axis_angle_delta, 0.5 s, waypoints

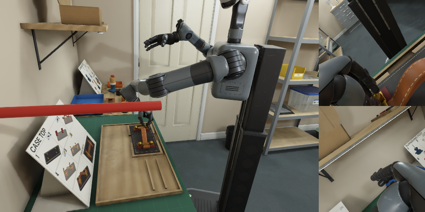R 461 -118 1330, 35 85 -40, 91 -40 -5, 96, tips 17 -13 122, 29 106 123, 6 107 125, -18 107 121. L 475 3 877, 0 2 -100, 94 33 1, 9, tips 16 -35 123, 25 -59 125, 6 -61 125, -13 -41 60. Base. Camera 217 1036 1440, 16 -91 -38, -98 -19 5

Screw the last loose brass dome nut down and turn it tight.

right position: 0.0 0.0 0.0
left position: -0.2 0.1 -0.3; rotation: 0.00 -0.01 1.00 59.4; gripper: 1.3; thumb: 0.0 0.2 0.0; index: 0.0 -0.4 0.0; middle: 0.0 -0.3 0.0; ring: 0.0 0.0 0.0
base: 0.0 0.0 0.0
